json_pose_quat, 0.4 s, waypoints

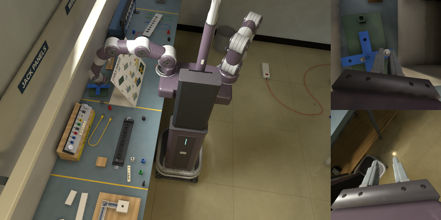R 303 -186 193, 34 37 -87, 73 -68 -1, 36. L 116 622 89, 50 -9 -86, -19 -98 -1, 14. Base. Camera -1091 139 1553, 57 1 -82, 11 -99 6
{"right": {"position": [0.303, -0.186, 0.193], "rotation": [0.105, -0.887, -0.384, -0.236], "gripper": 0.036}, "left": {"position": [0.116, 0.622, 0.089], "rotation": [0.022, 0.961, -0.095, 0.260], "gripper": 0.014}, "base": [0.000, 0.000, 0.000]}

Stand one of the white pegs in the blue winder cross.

{"right": {"position": [0.304, -0.186, 0.193]}, "left": {"position": [0.112, 0.621, 0.086], "rotation": [0.022, 0.961, -0.096, 0.257], "gripper": 0.000}}
